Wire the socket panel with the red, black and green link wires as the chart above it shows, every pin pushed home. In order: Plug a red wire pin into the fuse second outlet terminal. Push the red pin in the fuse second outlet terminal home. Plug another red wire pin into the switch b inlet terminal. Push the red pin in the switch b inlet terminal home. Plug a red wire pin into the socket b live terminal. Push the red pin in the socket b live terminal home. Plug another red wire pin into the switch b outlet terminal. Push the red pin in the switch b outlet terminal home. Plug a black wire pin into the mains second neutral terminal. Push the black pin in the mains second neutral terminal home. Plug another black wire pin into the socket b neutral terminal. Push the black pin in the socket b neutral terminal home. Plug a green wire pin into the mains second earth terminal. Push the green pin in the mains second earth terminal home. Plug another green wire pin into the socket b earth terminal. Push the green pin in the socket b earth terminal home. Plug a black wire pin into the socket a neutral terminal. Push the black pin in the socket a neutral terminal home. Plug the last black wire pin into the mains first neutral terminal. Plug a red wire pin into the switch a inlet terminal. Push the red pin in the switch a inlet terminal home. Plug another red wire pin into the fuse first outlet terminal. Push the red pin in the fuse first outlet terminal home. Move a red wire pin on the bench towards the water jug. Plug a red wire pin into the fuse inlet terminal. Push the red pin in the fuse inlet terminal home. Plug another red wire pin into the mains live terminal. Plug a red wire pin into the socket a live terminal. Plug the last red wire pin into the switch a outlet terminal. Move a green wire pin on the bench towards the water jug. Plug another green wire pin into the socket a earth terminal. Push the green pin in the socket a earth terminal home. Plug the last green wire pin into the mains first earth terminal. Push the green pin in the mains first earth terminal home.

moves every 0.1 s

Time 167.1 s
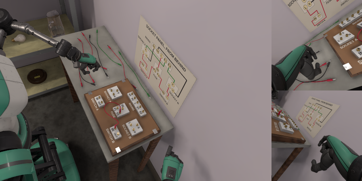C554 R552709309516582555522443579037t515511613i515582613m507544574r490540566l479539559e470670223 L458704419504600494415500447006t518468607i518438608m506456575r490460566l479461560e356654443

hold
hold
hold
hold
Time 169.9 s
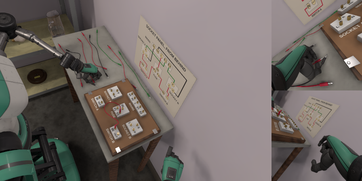C554 R552709309516582555522443579037t515511613i515582613m507544574r490540566l479539559e470670223 L458726421506600494415502448006t518468606i518438608m506456575r490460566l479461560e357659443

hold
hold
Lt500499500i500501500
Lt500495500i501505500
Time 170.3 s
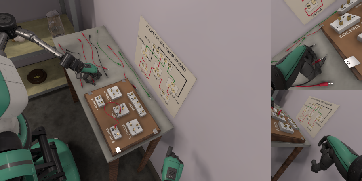C554 R552709309516582555522443579037t515511613i515582613m507544574r490540566l479539559e470670223 L459726421506600494415502448005t518468606i518439608m506456575r490460566l479461560e357659443

hold
Li501505500
Li500505500
Li500505500
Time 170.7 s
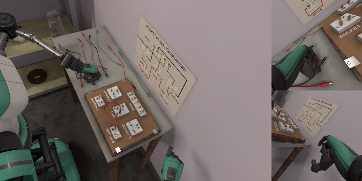C554 R552709309516582555522443579037t515511613i515582613m507544574r490540566l479539559e470670223 L459726421507600494415503448000t518464606i519445608m506456575r490460566l479461560e357659443

Lt500501499i500501499r500500499
L499501500t501498498i501504498m500500498r500500498l500500498
Lt501494497i501506497m500500497r500500497l501500497
Lm500500497r500500497
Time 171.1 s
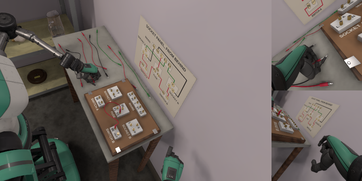C554 R552709309516582555522443579037t515511613i515582613m507544574r490540566l479539559e470670223 L459726422506600494415502447000t518464605i519446607m507456573r490460565l479461558e357660443

Lm500500497r500500497l501499497
Li501506497m500500497r500500497
Lm500500497r500500497l500500498
Lm500500497r500500497l500500498
hold
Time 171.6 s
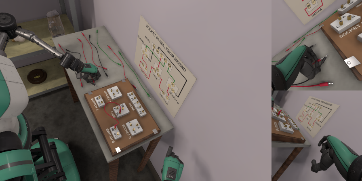C554 R552709309516582555522443579037t515511613i515582613m507544574r490540566l479539559e470670223 L458726421506600494415502447000t518463606i519446607m507456567r490460559l479460554e357660443

Lm500500497r500499497l500499498
hold
Rt500501498i500498498 Lm500500497l500499498
Rt501506494i501493495 L500498500
Rt502512494i502488495 L500495500m500499498r500499499l500499499
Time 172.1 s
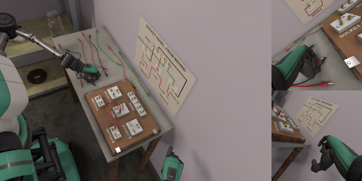C554 R552709309516582555522443579033t515513611i515579611m507544574r490540566l479539559e470670223 L458726421506600494415502447000t518463606i519446608m507456564r490459557l478459552e357659443

Rt502511496i502489497 L501488498501500500500
Rt501510498i501491499 L503479495503502501500
Rt501508499 L508469490506504502500m500500499r499499499
Rt501506500i501495500 L512462485510506502500
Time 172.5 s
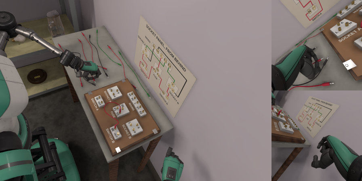C554 R552709309516582555522443579014t517526606i517567608m507544574r490540566l479539559e470670223 L460718420505600498414503450000t518463606i519446608m507455563r490458556l478458551e359657443

Rt501504500i501495500 L516457480512507502500
Ri500499500 L518454476514508503500e534468492
Rt500498499i501496499m500500499r500500499l500500499 L520457473515509503500
Rt500499500i500498500m499500500r500500499l500499500 L523463470515509503500
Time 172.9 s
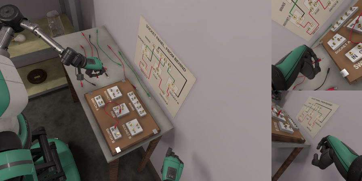C554 R552708309516582555522443579008t518530606i518564607m507544574r490540566l479539559e470670223 L467699411501599517408508461000t518463606i519446608m507455562r490458556l478458551e373645441

Ri500499500 L527476465515509503500
Rt500505498i500496498m500500499r500500499l500500499 L530486460515509503500e553474471
Rt500502500i500500501m500500501r500500501l500501500 L533494456515509503500e555478465
Rt500502499i500498499m501500500r499500500 L534497454515510503500e554484460
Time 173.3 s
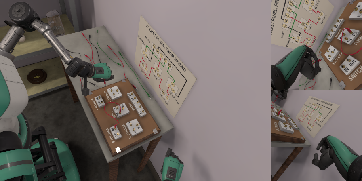C554 R552709309516582555522443579005t518532605i518560607m506544573r490540565l479539559e470670223 L480692396499593538404510475000t518463606i519446608m507455562r490458556l478458551e395635430

Rt500499501i500502501m500500501r500500501l500500501 L535499453515510502500e551489456
Rt500500501 L534500454515509502500e547493452
Ri500501501 L535500454514509502500e543497448
L535500454514510503500e537500447
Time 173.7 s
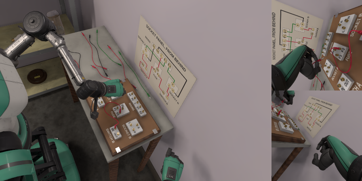C554 R552709309516582555522443579006t518532606i518562608m506544574r490540566l478539560e470670223 L495692378501583556401508490000t518463606i519446608m507455562r490458556l478458551e415631410

L534501454515510502500
L533502455515510502500e531517450
L529508460513509502500e527529461
Re500503500 L524514468511508502500e522535469
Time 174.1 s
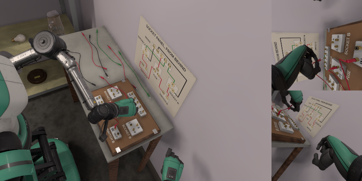C554 R552709309516582555522443579005t518532607i518562608m506544574r490540566l478539560e470670223 L509692360505570572400504504000t518463606i519446608m507455562r490458556l478458551e429638390

L517520479509506501500e516534480
L510520488506504500500e509526490
L503517495e506522498
L501511499e503516503
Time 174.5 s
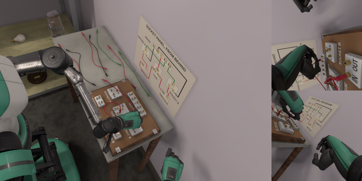C554 R552709309516582555522443579005t518532607i518562608m506544574r490540566l478539560e470671223 L514700354508563577400501510000t518463606i519446608m507455562r490458556l478458551e434650384

L501504501500501499500
hold
hold
hold
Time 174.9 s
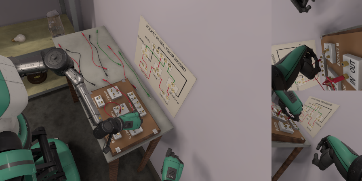C554 R552709309516582555522443579005t518532607i518562608m506544574r490540566l478539560e470670223 L515701354509563577401502511000t518463606i519446608m507455562r490458556l478458551e435651385

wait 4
L499500501
hold
hold
hold
L500501500
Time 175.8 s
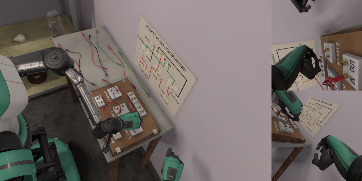C554 R552709309516582555522443579005t518532607i518562608m506544574r490540566l478539560e470670223 L515702355509563577401502511000t518463606i519446608m507455562r490458556l478458551e434651385

L499502500e501507502
L499505500e502512502
L499506500e502512502
L500506499e501510501
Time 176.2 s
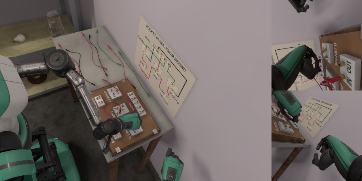C554 R552709309516582555522443579005t518532607i518562608m506544574r490540566l478539560e470670223 L514704354509563577401502511000t518463606i519446608m507455562r490458556l478458551e435655386

L499505498e501509501
L499503497e501509500
L499502497498500499500e501510502
L499500495495501496500e499512508
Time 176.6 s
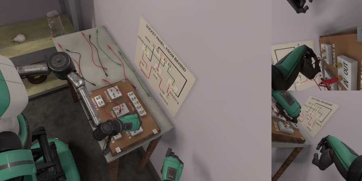C554 R552709309516582555522443579005t518532607i518562608m506544574r490540566l478539560e470670223 L514705354510564576401503510000t517463606i519446608m507455562r490458556l478458551e435659386

L498499494491501494500e498516513
L497499492488501492500e497519516
L497499493487501491500e496520517
L498499494489502492500e497515513
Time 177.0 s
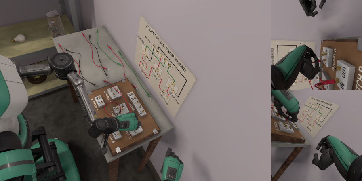C554 R552709309516582555522443579005t518532607i518562608m506544574r490540566l478539560e470670223 L514705351519573565402517510000t517463606i519446608m507455562r490458556l478458551e434666392

L499499495493501494500
L499500496496501496500
hold
hold
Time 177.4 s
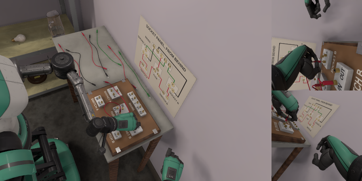C554 R552709309516582555522443579005t518532607i518562608m506544574r490540566l478539560e470670223 L514705350524575561403522511000t517464606i519446608m507455562r490458556l478458551e433668395

L500500500
hold
hold
hold
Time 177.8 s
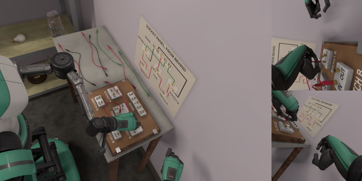C554 R552709309516582555522443579005t518532607i518562608m506544574r490540566l478539560e470670223 L514705350524575561403522511000t517464606i519446608m507455562r490458556l478458551e433668395

hold
L500502500t502492496i501507495m500500501r500499500
L499504500t503487493i503512492
L499505500t503484491i503514490
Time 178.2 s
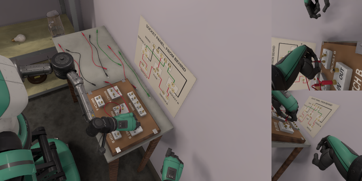C554 R552709309516582555522443579005t518532607i518562608m506544574r490540566l478539560e470670223 L514705350524575561403522511000t517464606i519446608m507455563r490457556l478458551e433668395

L500506500i503515490
L500507500
L500506500m500500499
L499507500
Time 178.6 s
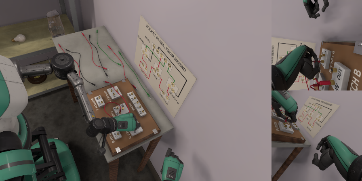C554 R552709309516582555522443579005t518532607i518562608m506544574r490540566l478539560e470670223 L514706350524575561403522510000t516463606i519446608m507455563r490457556l478458551e433669395

L499509500
L499513500
L499515499e500512498
L499515499t504485492i503517489e499515498
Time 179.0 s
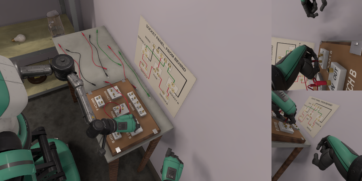C554 R552709309516582555522443579005t518532607i518562608m506544574r490540566l478539560e470670223 L514709350524575561403523510000t516462605i519445609m507455562r490457556l478458551e433671395

L499513500e499514499
L499510500
hold
hold
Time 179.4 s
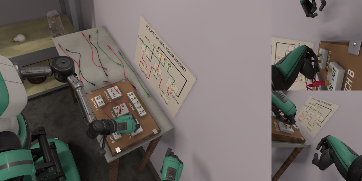C554 R552709309516582555522443579005t518532607i518562608m506544574r490540566l478539560e470670223 L514710350524575561403523510000t515461605i519444609m507455562r490457556l478458551e433674395

hold
hold
hold
hold
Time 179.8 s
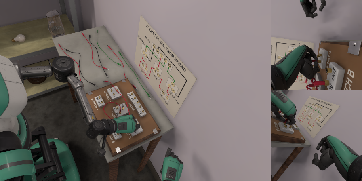C554 R552708309516582555522443579005t518532607i518562608m506544574r490540566l478539560e470670223 L514710350524575561403523510000t515461605i519444609m507455562r490457556l478458551e433674395

L499509500i504517488
L499508500t504490495i503512491m500501503r500501502l500501501
L499506500t503499500i501502496m500502507r500503504l501503503
L499504500t503506502i500495498m499500508r500502508l501502507
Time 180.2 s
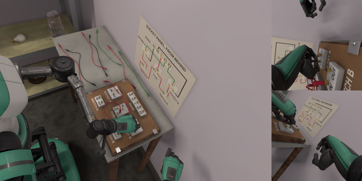C554 R552709309516582555522443579005t518532607i518562608m506544574r490540566l478539560e470670223 L514710350524576561403522510000t515461604i518444609m507456565r490459558l478460552e433674395

L500501500t503507503i500494499m499499507r500501507
L500497500t501508502i499494500m499500507r500500506l500500504
L500494499499500501500t501505501i499498501m500501506r500500504l500500502
L499491498496500501500t501504500m500499505r500500503
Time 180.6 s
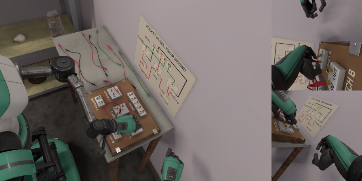C554 R552709309516582555522443579005t518532607i518562608m506544574r490540566l478539560e470670223 L514709349523577560403521510007t518469607i518437608m506457574r490460567l478461559e433674395

L499487497492501501500t501502500i500501500m500499504r500500501
L499484496489502501500t500499500m500499502r500500499
L501483496487503501500m500500499
L504484496485503502500t499498500
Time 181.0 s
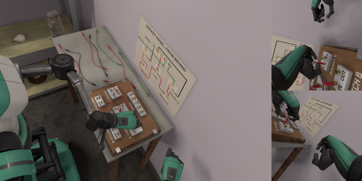C554 R552708309516582555522443579005t518532607i518562608m506544574r490540566l478539560e470670223 L514702347524586546403522510007t518469607i518438608m506456576r490460566l478461559e432673398

L510489497484504502500m500500498
L516493499483504502500
L519497501482504502500
L518498503481504502500
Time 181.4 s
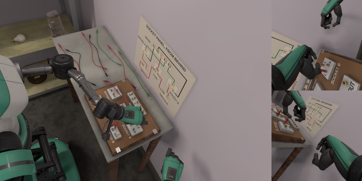C554 R552709309516582555522443579005t518532607i518562608m506544574r490540566l478539560e470670223 L520700346523595522403522510006t517468607i518438608m506456574r490460566l478461559e430676401

L513500507482503502500
L508503510485503502500e492509513
L503505507490502501500
L500507504495501500500
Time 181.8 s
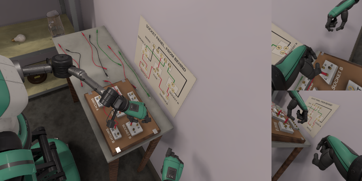C554 R552709309516582555522443579005t518532607i518562608m506544574r490540566l478539560e470670223 L523701348522597504403522509006t518468607i518438608m506456574r490460566l478461559e427680405

L498509501t500500499
L498512500
L498514499
L499515499
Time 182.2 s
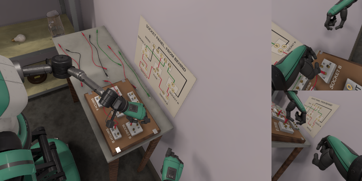C554 R552708309516582555522443579005t518532607i518562608m506544574r490540566l478539560e470670223 L523704348523597502403523509003t516465605i518438608m506456574r490460566l478461559e426682406

L499516500t502502502
L500518500t502504503
Lt503505504
Lt503506504
